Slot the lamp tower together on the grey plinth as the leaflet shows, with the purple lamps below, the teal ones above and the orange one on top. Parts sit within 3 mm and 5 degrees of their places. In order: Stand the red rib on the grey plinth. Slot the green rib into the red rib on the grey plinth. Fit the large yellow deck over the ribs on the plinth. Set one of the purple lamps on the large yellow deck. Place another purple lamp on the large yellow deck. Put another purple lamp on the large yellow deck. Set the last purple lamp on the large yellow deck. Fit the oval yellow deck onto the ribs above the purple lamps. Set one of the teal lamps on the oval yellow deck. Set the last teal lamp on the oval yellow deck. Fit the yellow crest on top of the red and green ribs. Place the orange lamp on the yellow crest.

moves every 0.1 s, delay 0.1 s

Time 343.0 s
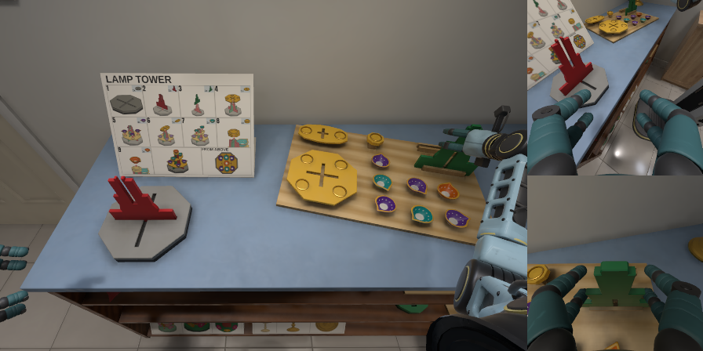C549 R641618385519558580597500476073t519456631i519546631m481547631r481454631e591605279 L402604286571558541551500414064t519540631i519460631m481460631r481540631e390585192 E485549

Rt500499500i500499500m500499500r500501500
Rt500500499i500497500m500492500r500508500
Rt500505499i500490499m500483500r500517500
Rt500513498i500481497m500475498r500525498
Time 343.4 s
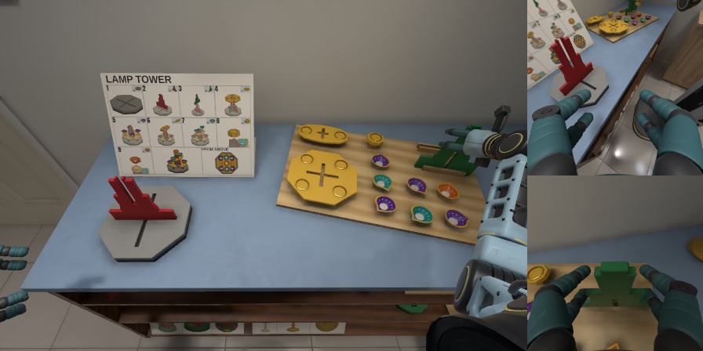C549 R641618385519557580597500476060t519462631i519538631m481546631r481454631e591605279 L402604286571558541551500414064t519540631i519460631m481460631r481540631e390585192 E485549

Ri500483498m500475498r500525498
hold
Rt500501500i500496500m500476498r500524498
Rt500494502i500511502m500488500r500512500
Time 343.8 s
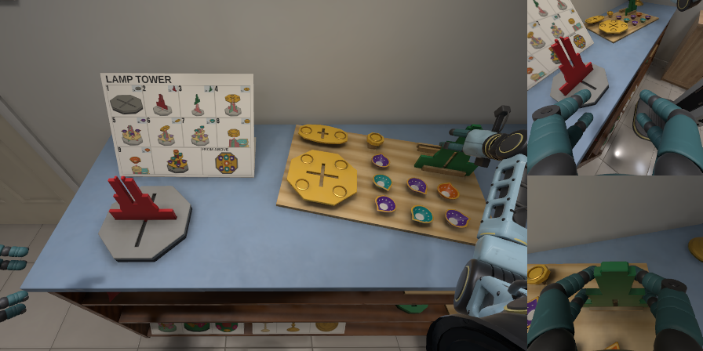C549 R641618385519557580597500476034t519472629i519522630m481546631r481455631e591605279 L402604286571558541551500414064t519540631i519460631m481460631r481540631e390585192 E485549

Rm500485500r500514500
Rt500495501i500510501m500483499r500516499
Ri500505500m500481499r500519499
Rm500478499r500521499
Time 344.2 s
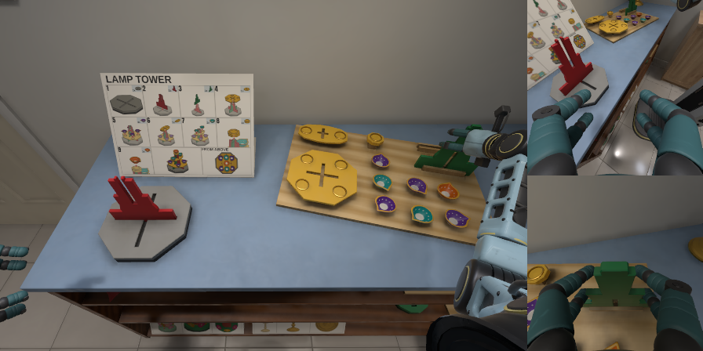C549 R641618385519557580597500476050t519466631i519532631m481546631r481455631e591605278 L402604286571558541551500414064t519540631i519460631m481460631r481540631e390585192 E485549

Rm500476498r500523498
Rm500474497r500525497
R500498499m500472497r500527497
R500496499m500470496r500529496
R500490499m500468495r500531495
R501484499m500466494r500533494
R500476499m500464494r500534494
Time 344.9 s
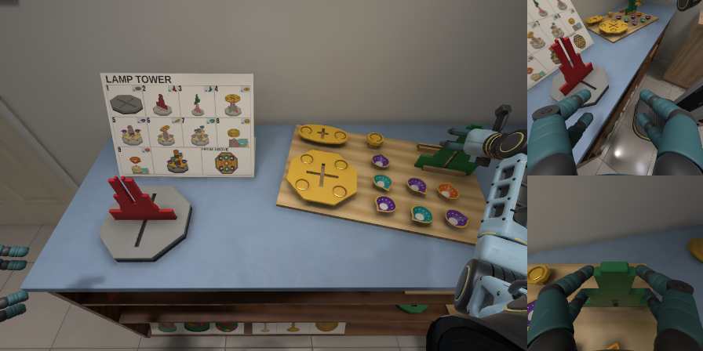C549 R641617385519558580597500476052t519466631i519534631m481545631r481455631e591604279 L402604286571558541551500414064t519540631i519460631m481460631r481540631e390585192 E485549

R500470499m500463493r500536493
R500471499m500461492r500538492
R500476499m500459491r500540491
R500485499m500457490r500541490
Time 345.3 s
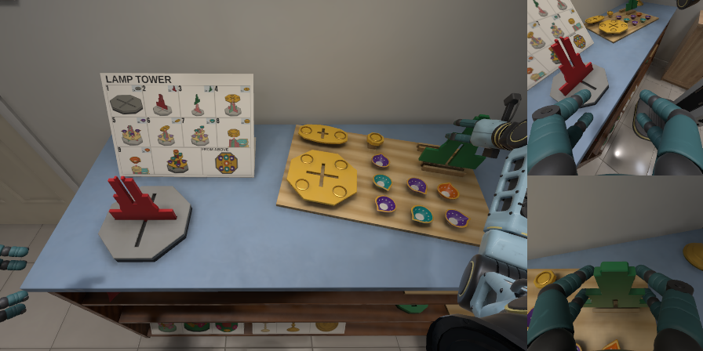C549 R641608385519557580597500476052t519466631i519534631m481545631r481455631e593602280 L402604286571558541551500414064t519540631i519460631m481460631r481540631e390585192 E485549

Rm500456489r500543489
Rm500454488r500545488
Rm500453488r500546488
Rm500452487r500547487
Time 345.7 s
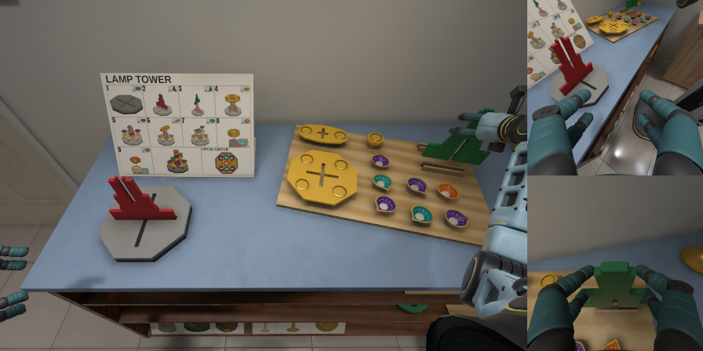C549 R641606385519557580597500476052t519466631i519534631m481545631r481456631e593602281 L402604286571558541551500414064t519540631i519460631m481460631r481540631e390585192 E485549

Rm500451487r500548487
Rm500450486r500549486
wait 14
R495497498500499499500
R488495496500498499500
R474492493500494500500
R461488490500491500500
R448485488500487500500
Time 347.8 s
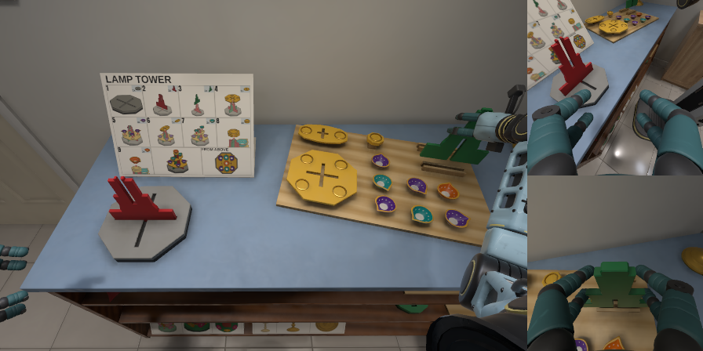C549 R636604384517557580598500480052t519466631i519534631m481545631r481456631e592604279 L402604286570558541551500414064t519540631i519460631m481460631r481540631e390585192 E485549

R439482486500485500500
R434481485500483501500e492510486
R431481484500483501500
R431481484500482501500
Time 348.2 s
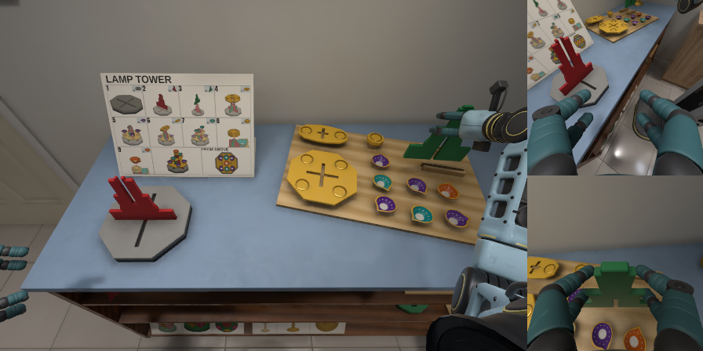C549 R617599380504557582600499495052t519466631i519534631m481545631r481456631e589608274 L402604286571558541551500414064t519540631i519460631m481460631r481540631e390585192 E485549

R430482484500482501500
R430482484500482500500
R430482484500482500500
R430482485500482500500
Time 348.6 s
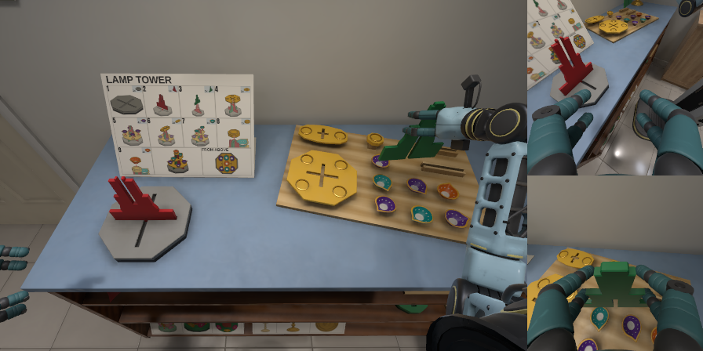C549 R597594376491557582599500511052t519466631i519534631m481545631r481456631e587610273 L402604286571558541551500414064t519540631i519460631m481460631r481540631e390585192 E485549

R430482485500482501500
R430482484500482501500
R430483484500482501500
R431483484500482500500e495498512
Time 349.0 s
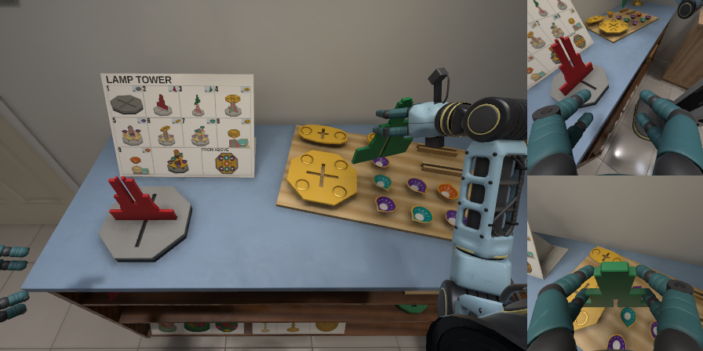C549 R572588371474557578595499532052t519466631i519534631m481545631r481456631e583611274 L402604286571558541551500414064t519540631i519460631m481460631r481540631e390585192 E485549

R430484484500482501500
R430484484499482501500
R430485484499482501500
R430485484500482500500
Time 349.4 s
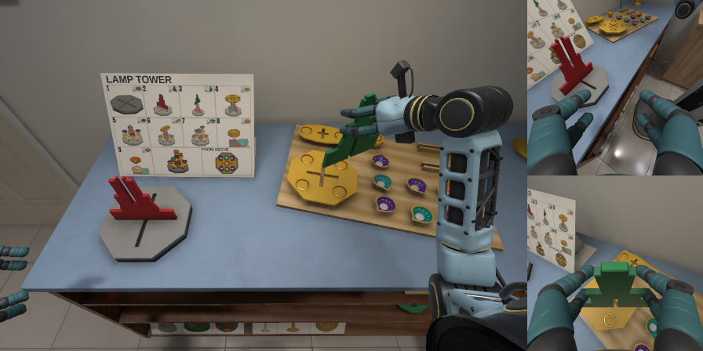C549 R549583366460557571587500549052t519466631i519534631m481545631r481456631e581610279 L402604286571558541551500414064t519540631i519460631m481460631r481540631e390585192 E485549

R430486484500482500500
R430486484500482501500
R430486484500482501500
R429487484500481501500
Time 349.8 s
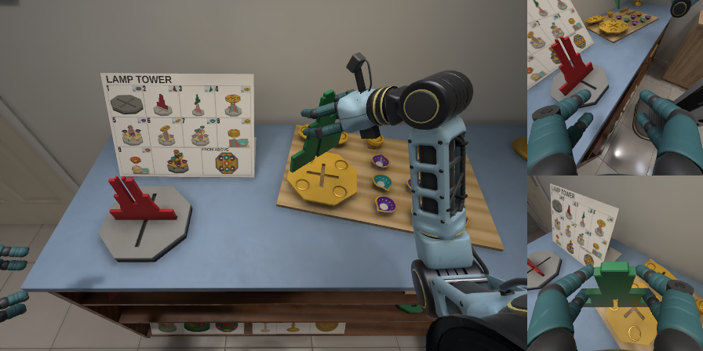C549 R529579362449558564578499563052t519466631i519534631m481545631r481456631e577609285 L402604286571558541551500414064t519540631i519460631m481460631r481540631e390585192 E485549

R429487484500481501500
R429488484500482501500
R430488484500482501500
R430489484501482500500
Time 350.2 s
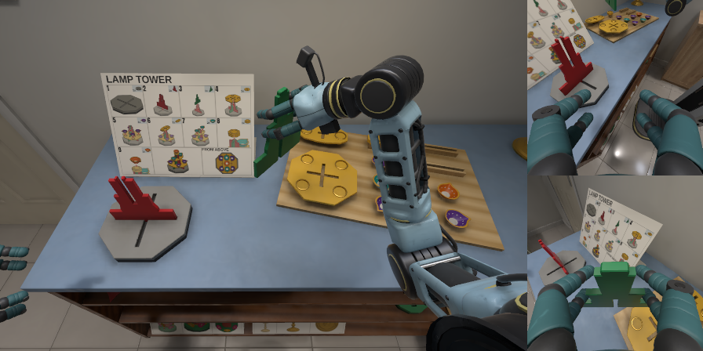C549 R506576357437558552564500577052t519466631i519534631m481545631r481456631e568606293 L402604286571558541551500414064t519540631i519460631m481460631r481540631e390585192 E485549

R430489484501482500500
R429489484501482501500
R429490484500482501500
R429490483500482501500
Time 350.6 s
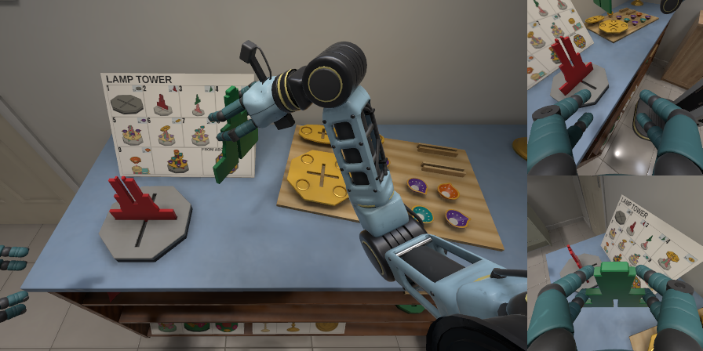C549 R480572351428558538546500589052t519466631i519534631m481545631r481456631e553600300 L402604286571558541551500414064t519540631i519460631m481460631r481540631e390585192 E485549

R429490484500482501500
R429490484500482501500
R429491484500483501500
R429492484501483501500
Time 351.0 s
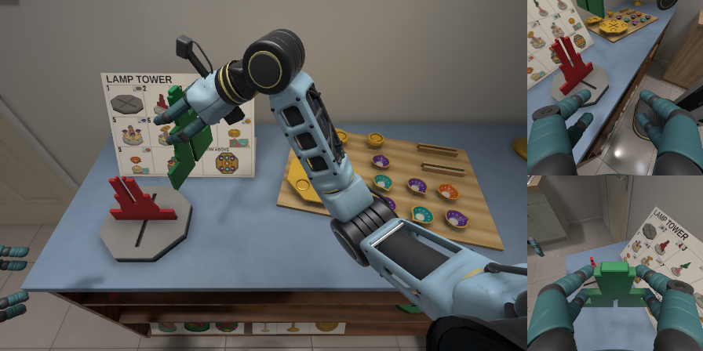C549 R457569347422558522527500596052t519466631i519534631m481545631r481456631e540593304 L402604286571558541551500414064t519540631i519460631m481460631r481540631e391585192 E485549

R430492484501483501500
R434494485501484501500
R440496485501485501500e466467502
R453500488501488501500e477471503
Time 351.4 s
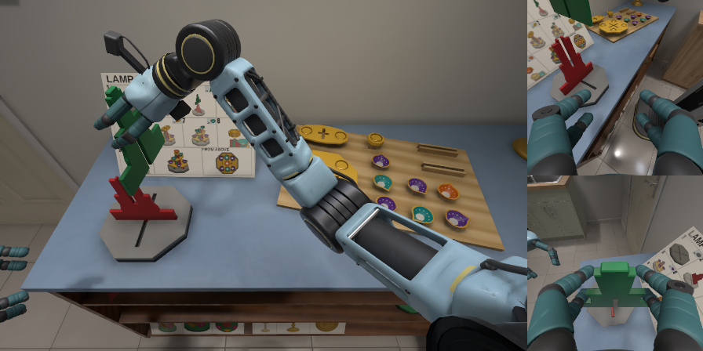C549 R436568342419558509511500599052t519466631i519534631m481545631r481456631e530585305 L403604286571558541551500414064t519540631i519460631m481460631r481540631e391585192 E485549

R467503491500492501500e485479502
R482505495
R493505498500498500500
hold
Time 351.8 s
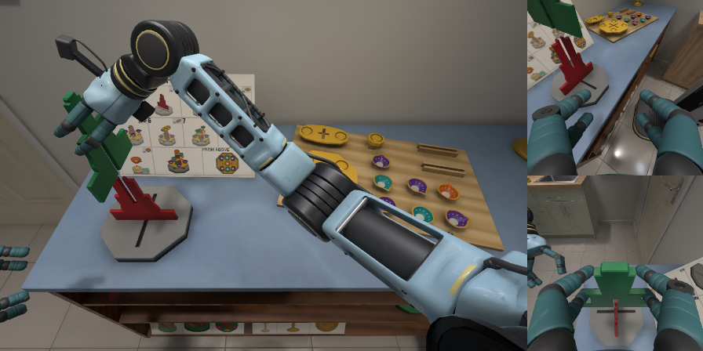C549 R423569339418558500500500600052t519466631i519534631m481545631r481456631e524578305 L403604286571557541551500414064t519540631i519460631m481460631r481540631e391586192 E485549

R501501499
hold
hold
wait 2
R503499499
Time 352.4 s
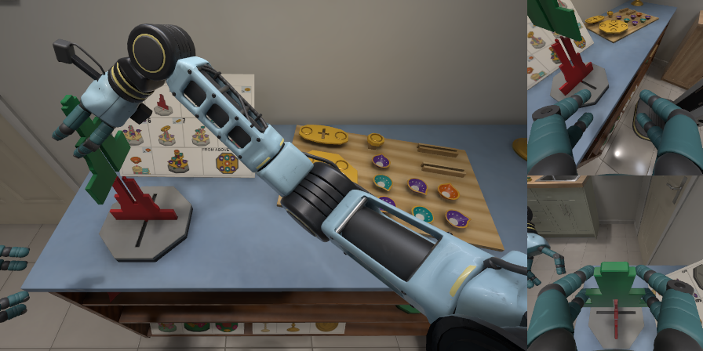C549 R422570339419558499499500600052t519466631i519534631m481545631r481456631e523578305 L403604286571557541551500414064t519540631i519460631m481460631r481540631e391586192 E485549

hold
hold
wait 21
R502501499
R502503500500500501500
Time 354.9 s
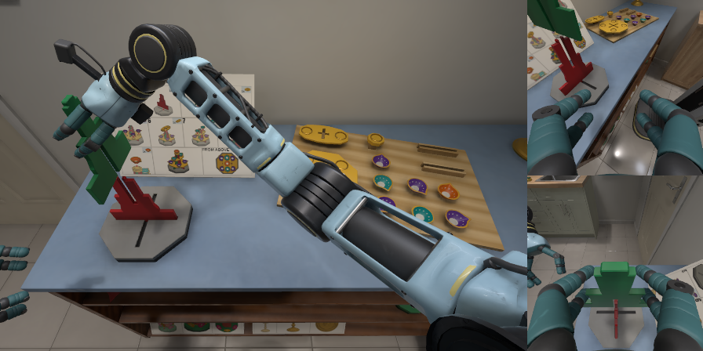C549 R423570339419558499499500600052t519466631i519534631m481545631r481456631e523578305 L403604286571557541551500414064t519540631i519460631m481460631r481540631e391586192 E485549

R502505500
R501507500
R501507499
R501507499
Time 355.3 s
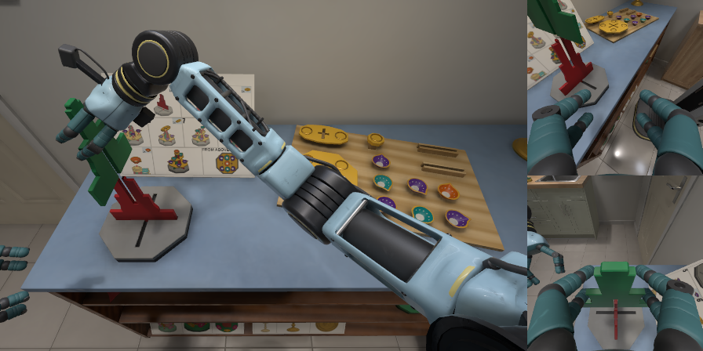C549 R423572339418557499499500600052t519466631i519534631m481545631r481456631e524579305 L403604286571557541551500414064t519540631i519460631m481460631r481540631e391586192 E485549

R502507499
R502508499
R502514499
R502520499
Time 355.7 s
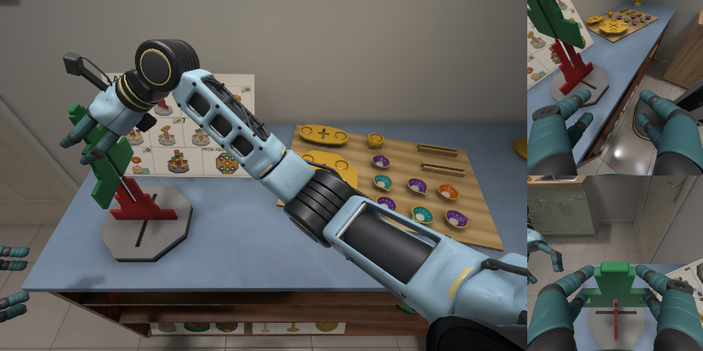C549 R423574339418557499499500600052t519466631i519534631m481545631r481456631e524581304 L403604286571557541551500414064t519540631i519460631m481460631r481540631e391586192 E485549

R502526499
R502530499
R501531499
R501531499
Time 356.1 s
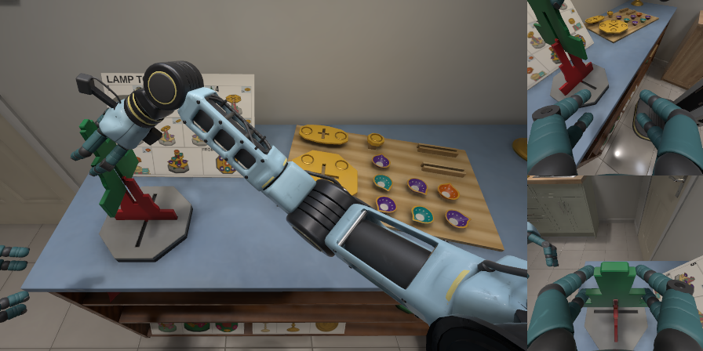C549 R423583339418557499499500600052t519466631i519534631m481545631r481456631e526585303 L403604286571557541551500414064t519540631i519460631m481460631r481540631e391586192 E485549

R501526499
R502521499
R502512499501500500500
hold
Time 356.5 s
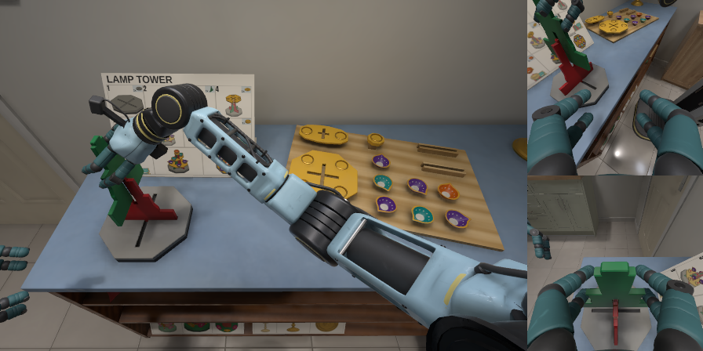C549 R423592339418557499499500600052t519466631i519534631m481545631r481456631e527590300 L403604286571557541551500414064t519540631i519460631m481460631r481540631e391586192 E485549

hold
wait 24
R501500499
R501502499
R501504499
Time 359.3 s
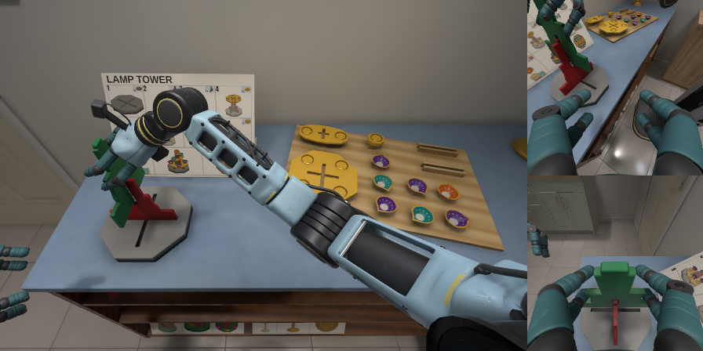C549 R423593339418558500499500600052t519466631i519534631m481545631r481456631e527590300 L403604286571557541551500414064t519540631i519460631m481460631r481540631e391586192 E485549

R501505499
R502505499
R502505499
R502506499
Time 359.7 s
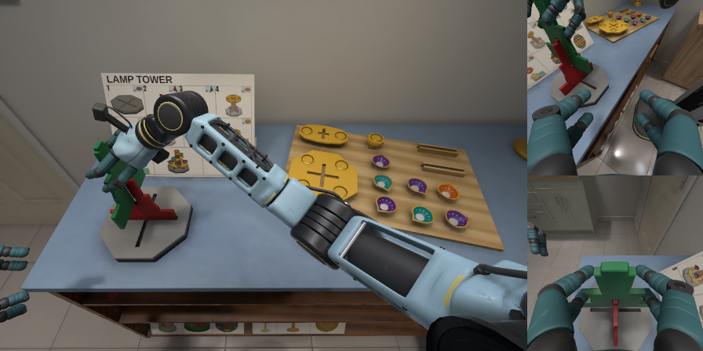C549 R423594339418558500499500600052t519466631i519534631m481545631r481456631e527591300 L403604286571557541551500414064t519540631i519460631m481460631r481540631e391586192 E485549

R501506499
R501506499
R501505499
R502504499
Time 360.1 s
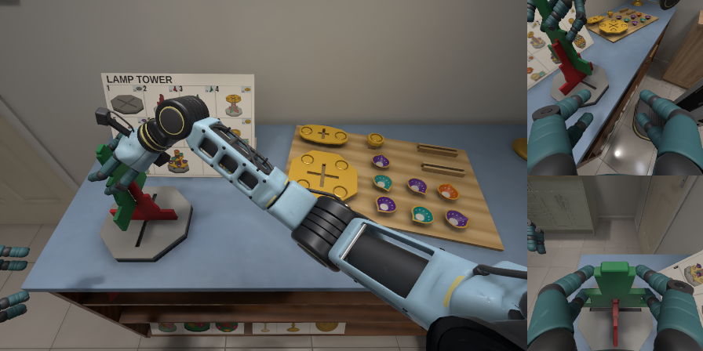C549 R423596339418557500499500600052t519466631i519534631m481545631r481456631e528591299 L403604286571557541551500414064t519540631i519460631m481460631r481540631e391586192 E485549

R502503500
R502502500
hold
hold
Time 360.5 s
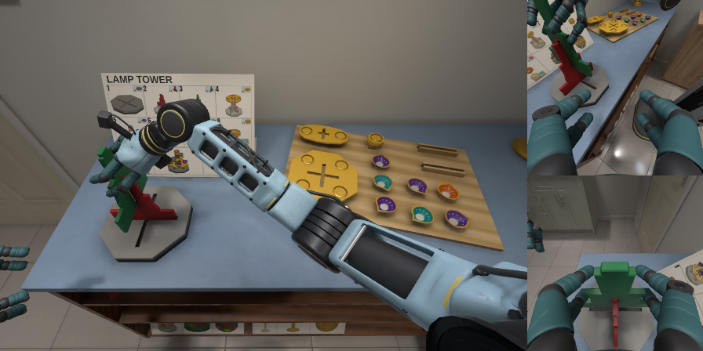C549 R423598339418558500499500600052t519466631i519534631m481545631r481456631e528592299 L403604286571557541551500414064t519540631i519460631m481460631r481540631e391586192 E485549

R501499499
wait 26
R502500499
R502502499
R502507499499500500500
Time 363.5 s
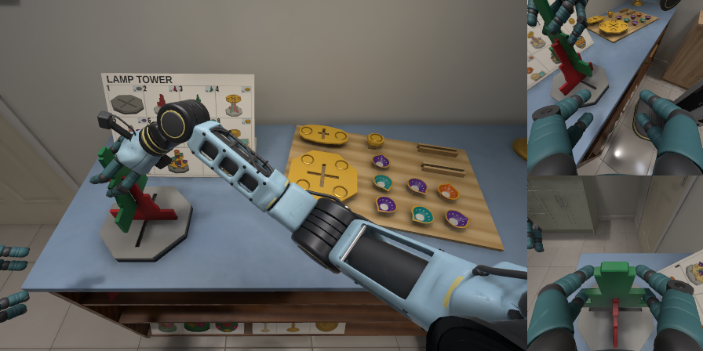C549 R423598339418558500499500600052t519466631i519534631m481545631r481456631e528592299 L403604286571557541551500414064t519540631i519460631m481460631r481540631e391586192 E485549

R502511499
R502518499
R502523499
R501527499
